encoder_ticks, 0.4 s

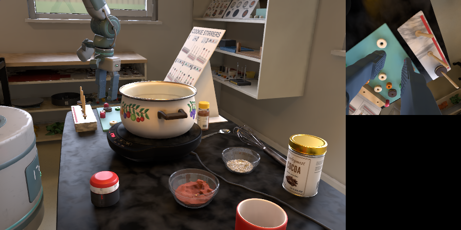R joints -45 33 114 13 33 -7, 362 370 113, -8 10 -99, -65 75 13, 35. Torso joints 146. Base. Camera 283 -710 397, 29 90 -32, 95 -30 2
1541,2420,3344,2197,2428,1965,35,146,0,0,2048

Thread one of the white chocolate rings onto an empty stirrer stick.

1587,2470,3361,2220,2367,1903,35,146,0,0,2048
